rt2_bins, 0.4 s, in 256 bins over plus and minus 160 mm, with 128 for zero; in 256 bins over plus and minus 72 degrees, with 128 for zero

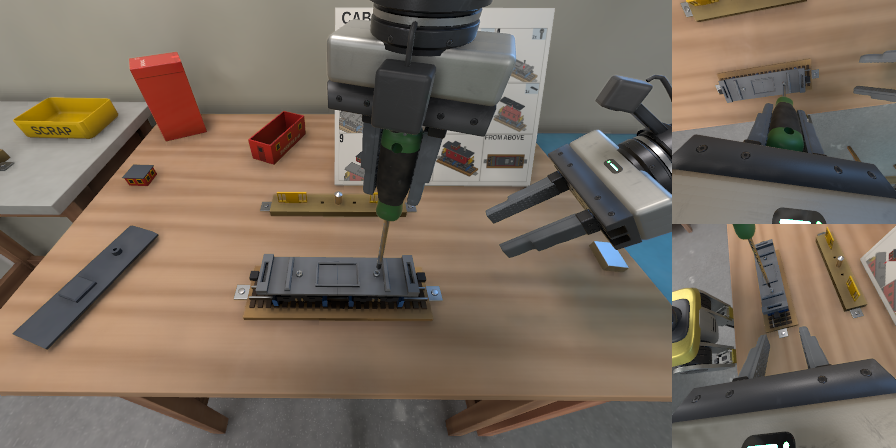R 340 -201 132, 3 71 -71, 100 -5 -1, 43. L 326 -55 213, -1 -1 -100, -38 -93 1, 32. Base. Head 0 48. Camera 119 0 387, 67 0 -74, 0 -100 0

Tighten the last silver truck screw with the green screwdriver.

0 128 128 128 128 128 128 156 128 128 129 129 128 200 204 128 128 128 128 128
